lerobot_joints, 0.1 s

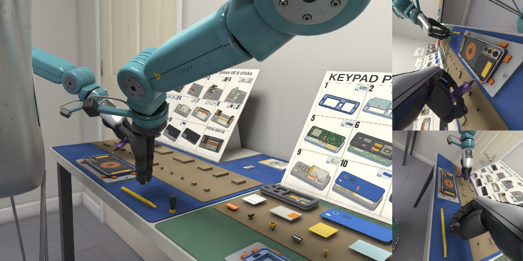R joints 79 42 -117 130 -160 48 -120, 319 -70 47, 0 0 -100, 58 82 0, 1, tips 16 39 124, 25 55 125, 6 55 125. L joints 46 66 -77 118 42 -23 -32, 428 207 45, 56 4 -82, -8 100 0, 8, tips 17 -31 106, 19 -62 108, 6 -45 63. Torso joints 336. Base. Camera 34 -585 252, 62 77 -19, 78 -62 4
{"right_j1.pos": 78.6, "right_j2.pos": 42.0, "right_j3.pos": -116.6, "right_j4.pos": 130.4, "right_j5.pos": -159.6, "right_j6.pos": 47.8, "right_j7.pos": -119.6, "right_grip.pos": 1, "right_thumb_x.pos": 16.2, "right_thumb_y.pos": 38.6, "right_thumb_z.pos": 124.0, "right_index_x.pos": 24.8, "right_index_y.pos": 54.6, "right_index_z.pos": 125.4, "right_middle_x.pos": 6.4, "right_middle_y.pos": 54.9, "right_middle_z.pos": 124.5, "left_j1.pos": 45.8, "left_j2.pos": 65.8, "left_j3.pos": -76.9, "left_j4.pos": 118.0, "left_j5.pos": 42.4, "left_j6.pos": -22.7, "left_j7.pos": -31.5, "left_grip.pos": 8, "left_thumb_x.pos": 17.4, "left_thumb_y.pos": -30.6, "left_thumb_z.pos": 106.4, "left_index_x.pos": 18.6, "left_index_y.pos": -62.0, "left_index_z.pos": 108.2, "left_middle_x.pos": 6.1, "left_middle_y.pos": -45.3, "left_middle_z.pos": 62.8, "t1.pos": 335.7, "forward.pos": 0.0, "left.pos": 0.0, "turn_left.pos": 0.0}

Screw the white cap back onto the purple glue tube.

{"right_j1.pos": 78.6, "right_j2.pos": 42.0, "right_j3.pos": -116.6, "right_j4.pos": 130.4, "right_j5.pos": -159.5, "right_j6.pos": 47.8, "right_j7.pos": -119.6, "right_grip.pos": 0, "right_thumb_x.pos": 16.1, "right_thumb_y.pos": 44.1, "right_thumb_z.pos": 122.2, "right_index_x.pos": 23.7, "right_index_y.pos": 51.8, "right_index_z.pos": 124.4, "right_middle_x.pos": 6.3, "right_middle_y.pos": 51.3, "right_middle_z.pos": 122.2, "left_j1.pos": 45.8, "left_j2.pos": 65.8, "left_j3.pos": -76.8, "left_j4.pos": 118.1, "left_j5.pos": 42.3, "left_j6.pos": -22.8, "left_j7.pos": -31.4, "left_grip.pos": 0, "left_thumb_x.pos": 18.4, "left_thumb_y.pos": -34.6, "left_thumb_z.pos": 104.4, "left_index_x.pos": 18.9, "left_index_y.pos": -54.9, "left_index_z.pos": 105.1, "left_middle_x.pos": 6.1, "left_middle_y.pos": -45.4, "left_middle_z.pos": 62.7, "t1.pos": 335.7, "forward.pos": 0.0, "left.pos": 0.0, "turn_left.pos": 0.0}
